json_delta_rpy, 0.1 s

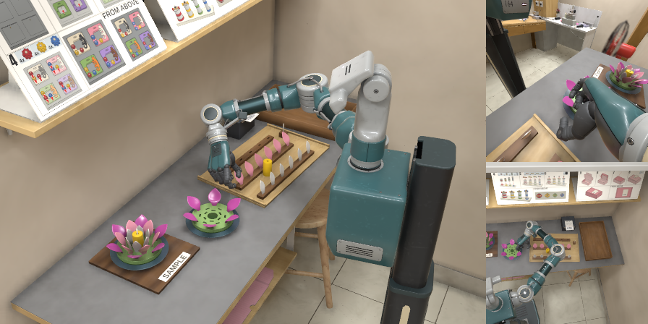R 437 -238 89, -49 3 -87, -7 99 7, 28, tips 16 17 106, 16 77 107, 6 44 75, -10 40 66, -22 39 60. Base. Camera -10 1113 1125, 25 -79 -56, -95 -30 0

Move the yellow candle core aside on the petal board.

{"arm": {"position": {"x": -1.1, "y": -5.3, "z": -0.1}, "rotation": {"roll": -0.1, "pitch": -0.8, "yaw": -3.9}}}
